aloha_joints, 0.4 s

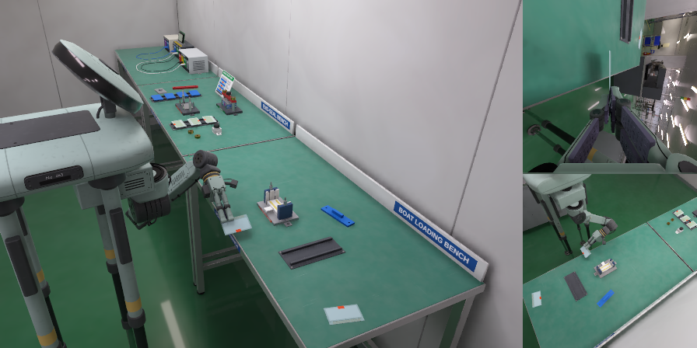R joints -90 49 68 144 55 89 -53, 455 -76 57, -11 -88 -47, -5 -47 88, 1. Torso joints 574. Base. Camera -41 -1114 870, 45 75 -49, 86 -51 1
[-1.573, 0.856, 1.180, 2.505, 0.956, 1.559, -0.929, 0.01, 0.574, 0.000, 0.000, 0.000]

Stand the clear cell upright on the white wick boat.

[-1.481, 0.919, 1.123, 2.457, 0.934, 1.571, -0.891, 0.00, 0.574, 0.000, 0.000, 0.000]
